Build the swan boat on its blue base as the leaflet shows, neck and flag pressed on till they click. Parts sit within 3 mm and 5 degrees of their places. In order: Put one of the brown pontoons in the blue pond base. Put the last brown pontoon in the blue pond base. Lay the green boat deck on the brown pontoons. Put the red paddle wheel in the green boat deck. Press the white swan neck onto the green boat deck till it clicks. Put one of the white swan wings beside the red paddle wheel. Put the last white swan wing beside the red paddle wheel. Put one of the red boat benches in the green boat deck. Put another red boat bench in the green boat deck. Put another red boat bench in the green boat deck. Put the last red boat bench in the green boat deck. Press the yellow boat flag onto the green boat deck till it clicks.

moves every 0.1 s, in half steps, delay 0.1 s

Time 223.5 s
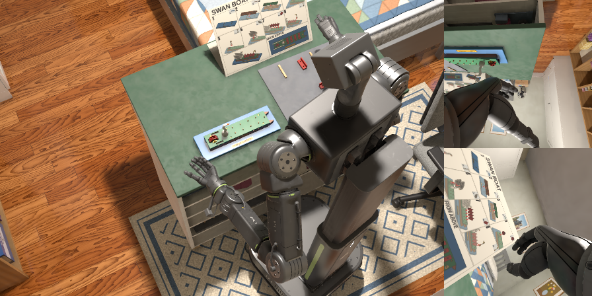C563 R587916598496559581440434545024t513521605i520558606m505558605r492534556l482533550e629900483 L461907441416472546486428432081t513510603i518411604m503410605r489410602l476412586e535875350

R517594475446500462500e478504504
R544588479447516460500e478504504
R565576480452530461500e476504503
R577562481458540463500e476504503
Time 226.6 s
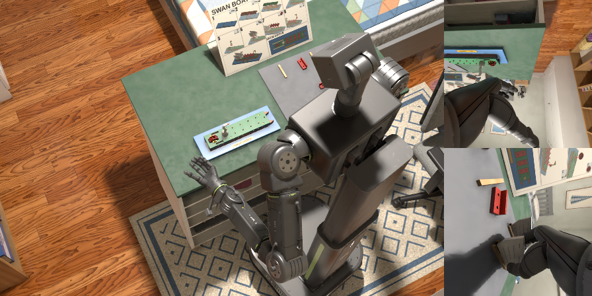C563 R622952590554581524460500591023t513522605i520557606m505558605r492534556l482533550e626899489 L461907441416472546486428432081t513510603i518411604m503410605r489410602l476412586e535875350

Rt500505500i500493500m500495500
Rt500505500i500494500m500495500
Rt500505500i500493499m500495500
Rt500505500i500493499m500495500
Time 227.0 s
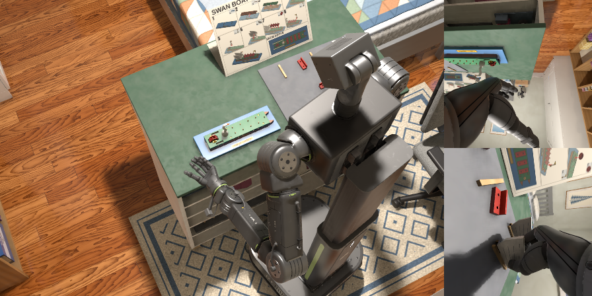C563 R622952590554581524460500591009t513528605i520549606m505551605r492534556l482533550e626899489 L461907441416472546486428432081t513510603i518411604m503410605r489410602l476412586e535875350

Rt500505500i500496500m500495500
R501506498t500500499i500499500m500495500
R500492497t500502499i499498499m500499500
R499472494500500503500t500508497i499495498m500498498r500500499
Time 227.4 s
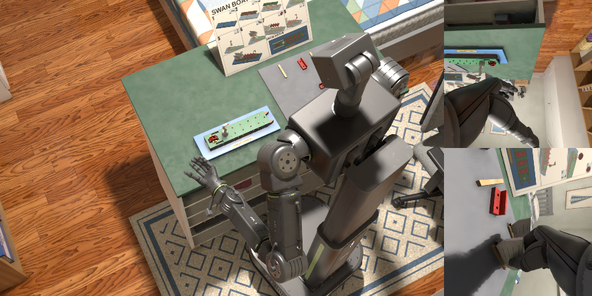C563 R622952590554581524460500591003t513530605i521546606m506546606r492534556l482533550e626899489 L461907441416472546486428432081t513510603i518411604m503410605r489410602l476412586e535875350

R485450480501500508500t501514496i498493498m499498498r500500498l500500498
R472434461501500516500t501516495i498492497m499495497r500500497
R456432440503500524500l501500498
R449436430502500528500t502513496m500493497r500500498l501500498e534498438
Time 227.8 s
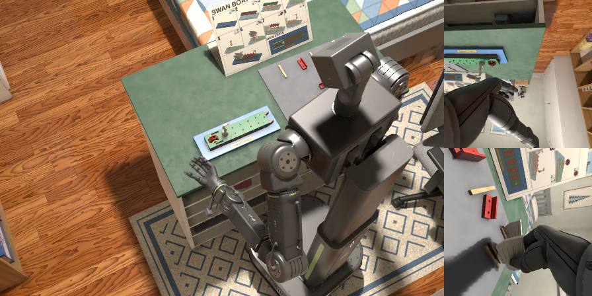C563 R620944588551583524460498591001t512532605i520545606m505547605r492534554l482533548e628899485 L461907441416472546486428432081t513510603i518411604m503410605r489410602l476412586e535875350

R445444422504500532500r500500498e547492440
R445450422504500532500r500500498l500500498e550488442
R452464432505500528500e536492449
R462476449504500522500t502514495m499494497r500500498l500500498e525492464
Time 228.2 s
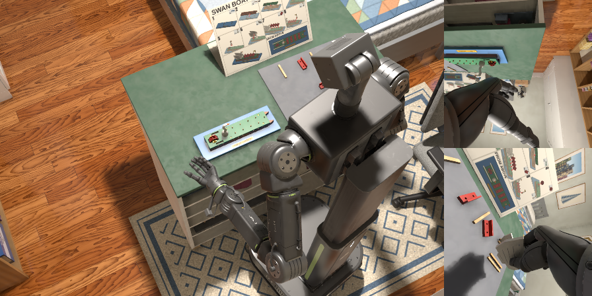C563 R611933576536589526461489591001t512531605i520544606m506546605r492534551l483533546e635899475 L461907441416472546486428432081t513510603i518411604m503410605r489410602l476412586e535875350

R477492470e517494480
Rr500500498l500501498
hold
hold
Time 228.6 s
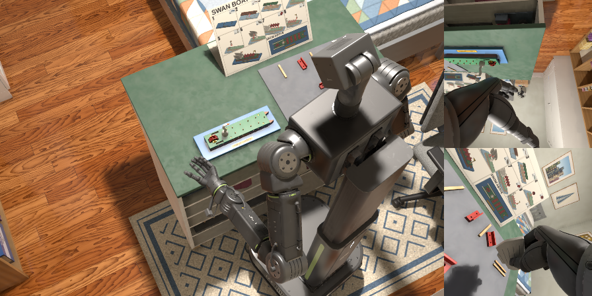C563 R606928569528592528462484591001t512531605i520544606m505546605r492534549l482533544e638898471 L461907441416472546486428432081t513510603i518411604m503410605r489410602l476412586e535875350

Rr499501499l500501499
hold
R500510500 B500502500
B502507500
Rt503514495r500501499 B503515500
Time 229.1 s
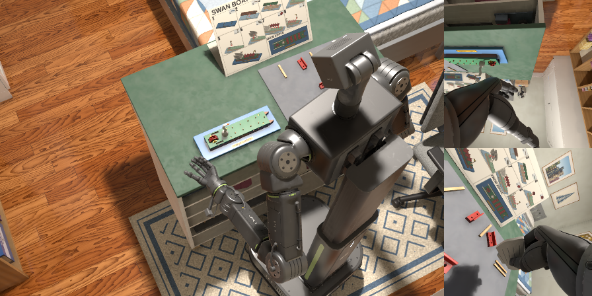C563 R606929569527592528462484591001t512531605i520544606m505546605r491534548l482535543e638898470 L461907441416472546486428432081t513510603i518411604m503410605r489410602l476412586e535875349

B505523500
B506531500
B508539501
B509546501
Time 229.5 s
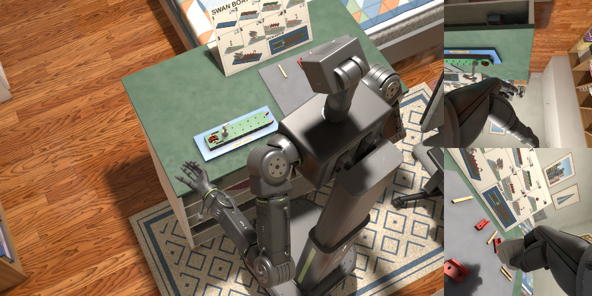C563 R596930565527592528462484591001t512532605i520545606m505546605r491535547l482535543e630898466 L452908437416472546487428432081t513510603i518411604m503410605r489410602l476412586e525875345

B511552501
B512556500
B513561500
B513565501
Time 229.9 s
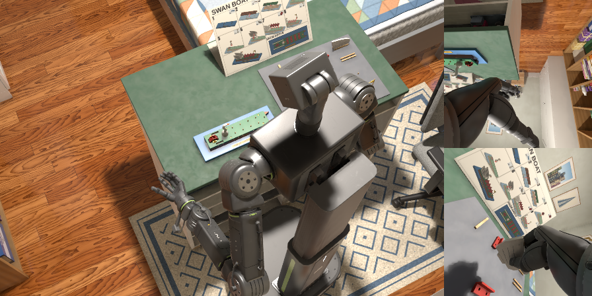C563 R576930555527592528462484591001t512532605i520545606m505546605r491535547l482535543e611898457 L432908426416472546487428432081t513510603i518411604m503410605r489410602l476412586e507875336

B514568501
B514569501
B514569501
B514569501
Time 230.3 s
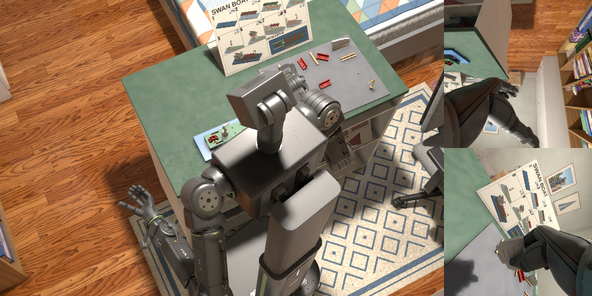C563 R549928542527592528462484591001t512532605i520545606m505546605r491535547l482535543e586898445 L406907413416472546487428432081t513510603i518411604m503410605r489410602l476412586e483875324

B514567501
B514565501
B513562501
B512558500
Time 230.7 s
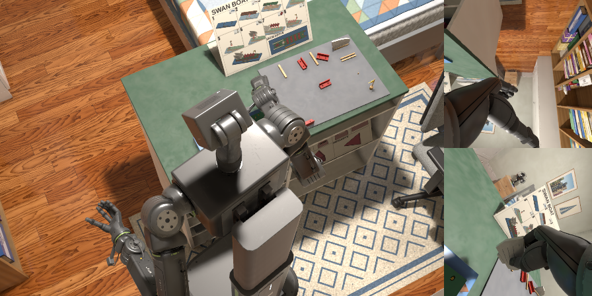C563 R524928530527592528461484591001t512532605i520545606m505546605r491535547l482535543e560898433 L380907400416472546487428432081t513510603i518411604m503410605r489410602l476412586e458875311

B511552500
B509546500
B508539501
B507532501
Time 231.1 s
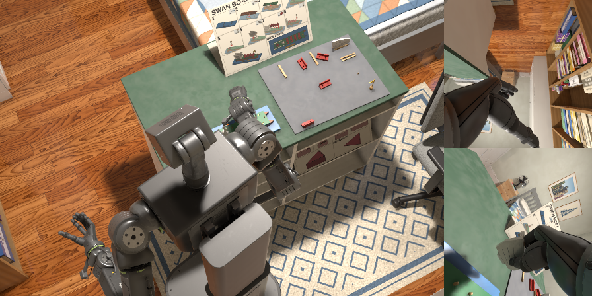C563 R504929520528592528461484591001t512532605i520545606m505546605r491535547l482535543e539898423 L361908391415472546487428432081t513510603i518411604m503410605r489410602l476412586e436875301

B505525500
B503517500
B502508500
hold
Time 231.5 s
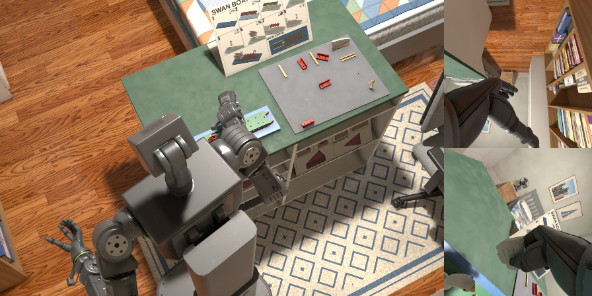C563 R495929516528592528461484591001t512532605i520545606m505546605r491535547l482535543e530898418 L352908386415472545487428432081t513510603i518411604m503410605r489410602l476412586e427875296

hold
hold
hold
hold
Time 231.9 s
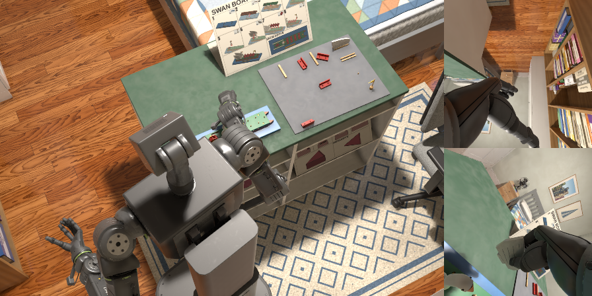C563 R496928517527592528461484591001t512532605i520545606m505546605r491535547l482535543e529898418 L353907387416472546487428432081t513510603i518411604m503410605r489410602l476412586e427875296

hold
hold
hold
R500482500 L501504498
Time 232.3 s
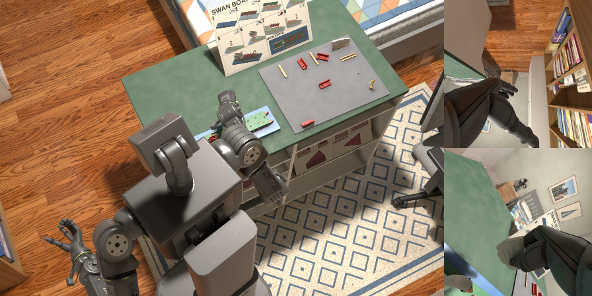C563 R496928516527592528461484591001t512532605i520545606m505546605r491535547l482535543e529898418 L353907386415472546487428432081t513510603i518411604m503410605r489410602l476412586e427875296

R498462496t503513495m500493496r500501500
R485446480506502499500
R470452459510502497500e500500476
R452482434516504494500e507494459
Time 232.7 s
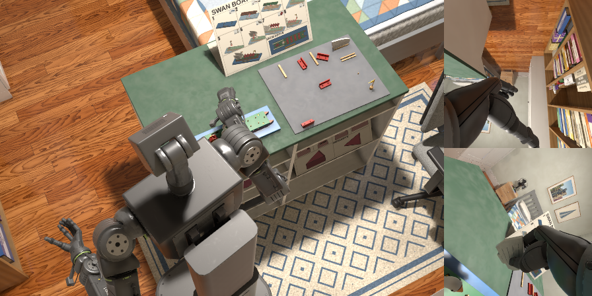C563 R495921515528592529461483591001t513531605i520545606m506546605r492536547l482535543e530898418 L353906386415472545487428432081t513510603i518411604m503410605r489410602l476412586e428874296

R440518418519504494500e519490452 L500510500
R437554413519504494500e523486455
R442578419518504496500e524488470
R457600440513502495500e517492487
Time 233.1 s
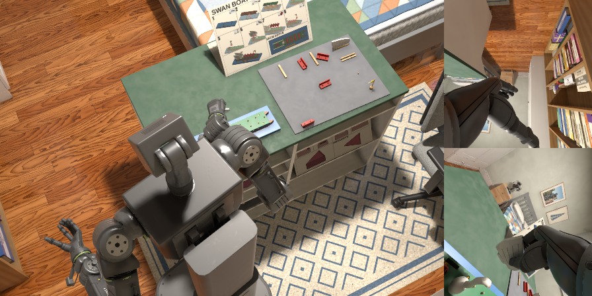C563 R486922502532587538463475589001t513531605i520544606m506546605r492536547l482535543e531896411 L353906386415472545487428432081t513510603i518411604m503410605r489410602l476412586e428875296

R474614461e503498492
R486606482e491502496
R495584494e488504496
R498554496e491504499
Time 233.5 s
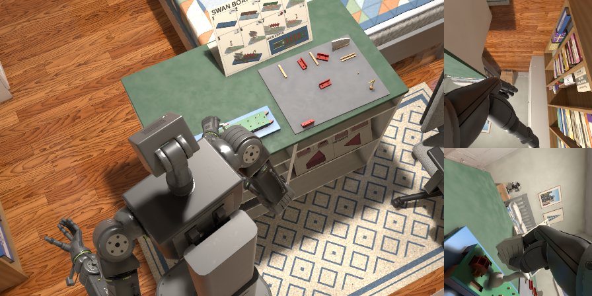C563 R481937496534584542463471588001t513531605i520544606m506545605r492536547l482535543e532896409 L353906386415472545487428432081t513510603i518411604m503410605r489410602l476412586e428875296

R501532498500500500500
hold
hold
hold
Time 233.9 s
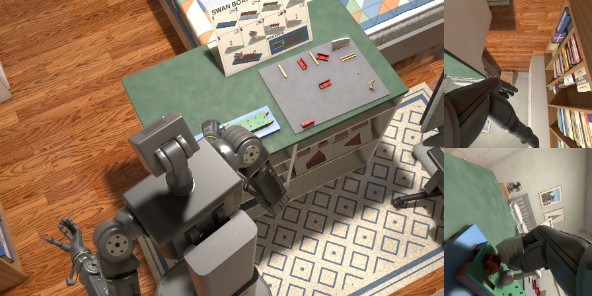C563 R481941496534584542463471588001t513531605i520544606m506545604r492536547l482535543e531896409 L353906386415472546487428432081t513510603i518411604m503410605r489410602l476412586e428875296

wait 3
R500508503
hold
hold
Rt501514496
hold
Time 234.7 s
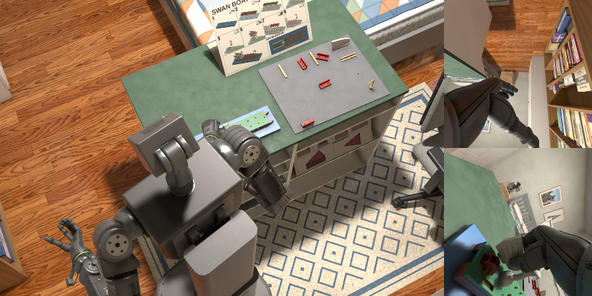C563 R481941496534584542463471588001t513531605i520544606m506545604r492536547l482535543e531896409 L353906386415472546487428432081t513510603i518411604m503410605r489410602l476412586e428875296

hold
R500512500500500503500
R502512501500500507500
R502512501500500510500
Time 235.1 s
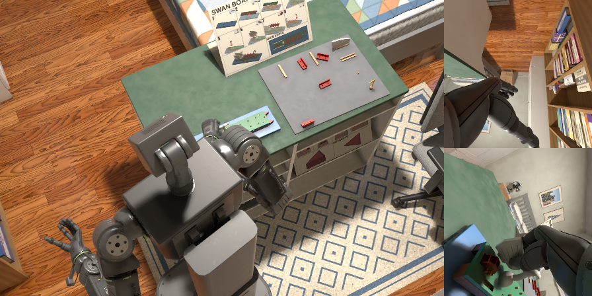C563 R481941496533585542463471588001t513531605i520544606m506545605r492536547l482535543e531896409 L353906386415472546487428432081t513510603i518411604m503410605r489410602l476412586e428875296

R502512501500502510500
R502514501500502510500
R502516501
R502518501
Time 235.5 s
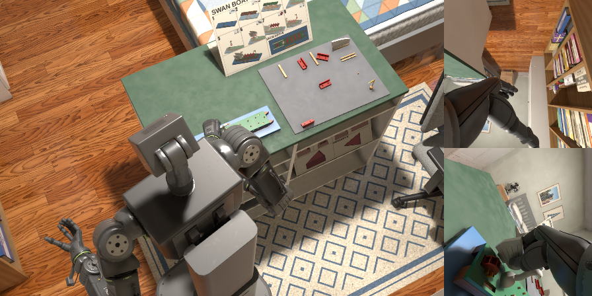C563 R481942496529586542466469589001t513531605i520544606m506545605r492536547l482535543e532896408 L353906386415472546487428432081t513510603i518411604m503410605r489410602l476412586e428875296

R500520500t502514495i498493498m499495498
R501520498
R504516498
R507514497
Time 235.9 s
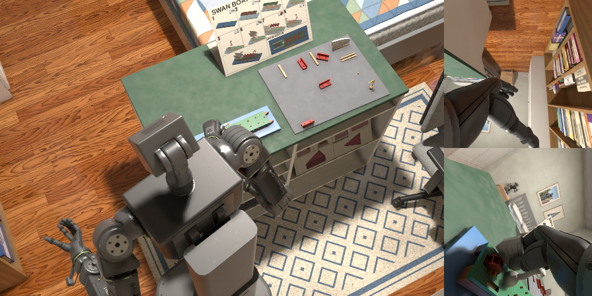C563 R481943496528587542466468589001t513531605i520545606m506546605r492536547l482535543e532896408 L353906386415472546487428432081t513510603i518411604m503410605r489410602l476412586e428875296

R508512499
R507512500497500498500
R508512503491500496500
R503512507484500491500
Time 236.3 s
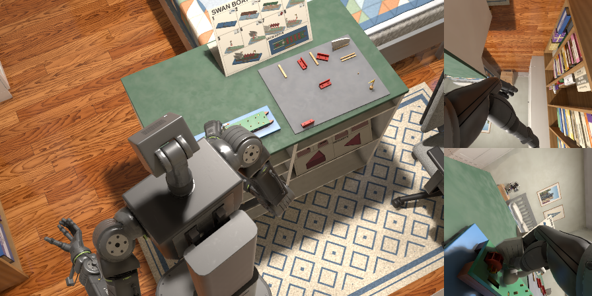C563 R482943496528587541466469589001t513531605i520545606m506546605r492536547l482535543e532896408 L353906386415472546487428432081t513510603i518411604m503410605r489410602l476412586e428875296

R499512512477500488500
R493514513473500483500
R492514514470500476500
R489516512474500474500
